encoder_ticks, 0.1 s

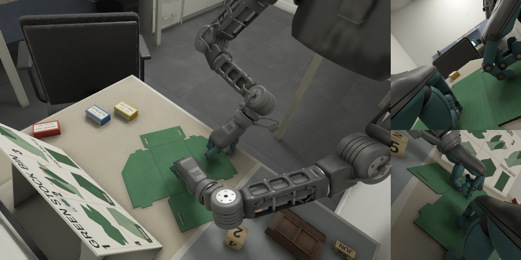R joints 15 32 -64 120 -13 -90 79, 389 -85 800, 7 -2 -100, 97 -22 7, 31, tips 17 15 107, 16 77 107, 6 44 74, -10 40 66. L joints 40 0 -41 46 96 -68 -93, 526 -112 812, -8 -51 -85, 14 84 -52, 0, tips 21 -44 81, 17 -48 125, 6 -43 74, -10 -40 66. Torso joints 374. Base. Camera 897 191 1503, -55 -42 -72, -70 70 13
2222,2411,1319,3418,1900,1025,2947,31,17,15,107,16,77,107,6,44,74,-10,40,66,2503,2045,1580,2573,3140,1275,989,0,21,-44,81,17,-48,125,6,-43,74,-10,-40,66,374,0,0,2048

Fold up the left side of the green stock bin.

2229,2414,1330,3438,1906,1008,2933,28,15,17,106,16,78,107,6,44,75,-10,40,66,2500,2044,1578,2566,3137,1277,984,0,21,-44,81,17,-50,124,6,-43,75,-10,-40,66,374,0,0,2048
